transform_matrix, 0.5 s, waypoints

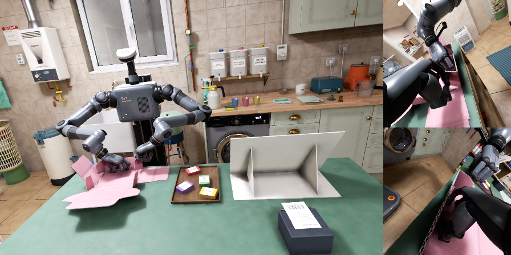R 477 -80 2, 1 1 -100, 4 100 1, 27, tips 17 17 107, 27 76 109, 6 44 75, -13 40 67. L 486 62 54, 1 -19 -98, -13 97 -19, 0, tips 17 -38 107, 24 -50 108, 6 -44 69, -13 -41 62. Base. Camera 1535 335 614, -94 1 -35, 5 99 -10
right matrix: -0.999 0.038 0.009 0.477 0.038 0.999 0.007 -0.080 -0.009 0.007 -1.000 0.002; gripper: 0.027; thumb: 0.017 0.017 0.107; index: 0.027 0.076 0.109; middle: 0.006 0.044 0.075; ring: -0.013 0.040 0.067
left matrix: -0.992 -0.127 0.013 0.486 -0.127 0.973 -0.192 0.062 0.012 -0.192 -0.981 0.054; gripper: 0.000; thumb: 0.017 -0.038 0.107; index: 0.024 -0.050 0.108; middle: 0.006 -0.044 0.069; ring: -0.013 -0.041 0.062
base: 0.000 0.000 0.000

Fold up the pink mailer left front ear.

right matrix: -1.000 0.028 0.007 0.475 0.028 1.000 -0.005 -0.082 -0.007 -0.005 -1.000 -0.008; gripper: 0.031; thumb: 0.016 0.015 0.108; index: 0.027 0.081 0.112; middle: 0.006 0.044 0.074; ring: -0.013 0.040 0.066
left matrix: -0.992 -0.126 0.019 0.466 -0.127 0.964 -0.234 0.019 0.011 -0.234 -0.972 0.038; thumb: 0.017 -0.040 0.106; index: 0.024 -0.049 0.108
